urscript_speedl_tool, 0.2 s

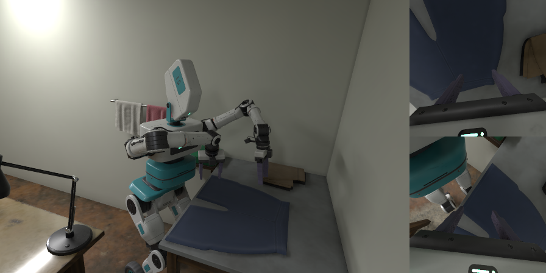R 68 620 1170, 3 94 33, 99 -6 10, 85. L 342 603 1145, 14 99 -6, 48 -1 88, 85. Base. Camera 751, 2 32 95, 100 -6 0

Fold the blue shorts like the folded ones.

speedl(in_tool([0.125, 0.058, 0.112, -0.10, 0.16, 0.36]), a=5) # right
rq_move(96) # right
speedl(in_tool([-0.069, 0.045, 0.081, 0.01, -0.10, -0.12]), a=5) # left
rq_move(95) # left
set_base([0.000, 0.000, 0.00])
